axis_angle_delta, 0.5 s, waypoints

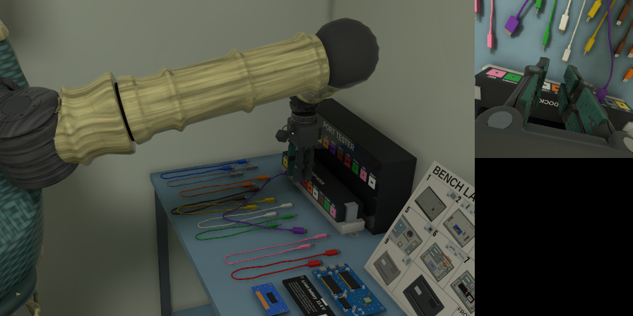R 804 -341 123, 1 1 -100, 61 79 1, 25. Base. Camera -471 -927 862, 76 47 -45, 53 -85 2

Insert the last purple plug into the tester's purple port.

position: -8.5 -7.8 1.7; rotation: -0.05 1.00 -0.05 0.5
base: 0.0 0.0 0.0
